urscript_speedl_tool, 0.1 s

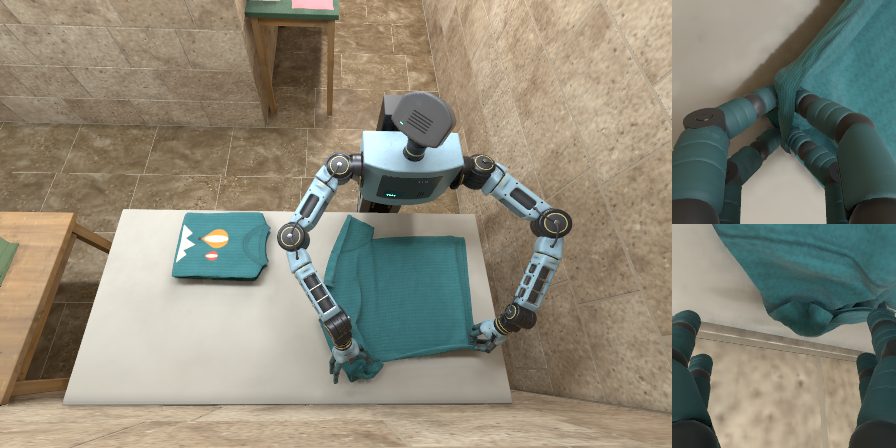R 89 1160 -19, 24 82 -52, 91 0 42, 112, tips 19 -66 131, 19 66 131, -19 66 131, -19 -66 131. L 548 1190 62, -30 91 -30, -71 0 71, 0, tips 19 5 132, 19 -9 132, -19 -8 133, -19 8 133. Base. Camera 1226, 3 91 40, 100 -3 0

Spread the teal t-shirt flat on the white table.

speedl(in_tool([-0.026, 0.007, -0.067, 0.00, 0.00, 0.00]), a=5) # right
rq_move(0) # right
set_thumb([0.000, 0.000, 0.000]) # right
set_index([0.000, 0.000, 0.000]) # right
set_middle([0.000, 0.000, 0.000]) # right
set_ring([0.000, 0.000, 0.000]) # right
speedl(in_tool([0.000, 0.000, 0.000, 0.00, 0.00, 0.00]), a=5) # left
rq_move(255) # left
set_thumb([0.000, 0.000, 0.000]) # left
set_index([0.000, 0.000, 0.000]) # left
set_middle([0.000, 0.000, 0.000]) # left
set_ring([0.000, 0.000, 0.000]) # left
set_base([0.000, 0.000, 0.00])
